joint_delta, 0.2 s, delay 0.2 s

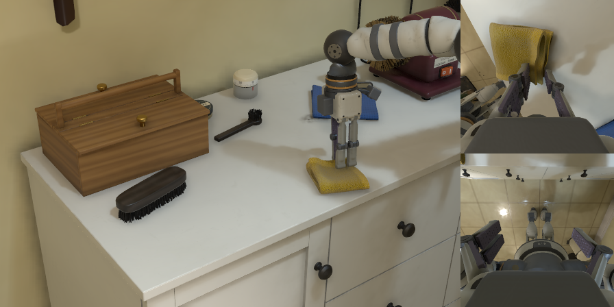R joints 158 7 97 85 -45 -104 87, 280 26 271, 0 0 -100, 0 -100 0, 120. L joints 141 -10 -37 58 33 -79 50, 518 297 34, -15 4 -99, 95 -26 -16, 28. Torso joints 378. Camera -424 1227 814, 71 -49 -51, -57 -82 -1

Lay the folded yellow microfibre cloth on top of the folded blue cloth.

L500503500484496487502499
